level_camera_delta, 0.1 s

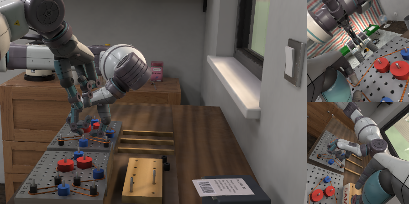R -156 250 937, 21 98 -4, 37 -4 93, 7, tips 21 39 153, 23 77 155, 9 55 93. L -188 421 1166, -12 99 -4, 99 12 -10, 8, tips 25 -37 133, 26 -76 136, 9 -55 85. Camera 463, 1 25 97, 100 -4 0

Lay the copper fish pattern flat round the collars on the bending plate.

R500500500500500500501t500500500i500500500m500500500 L500503500500500500492t500496499i500504498m500500500
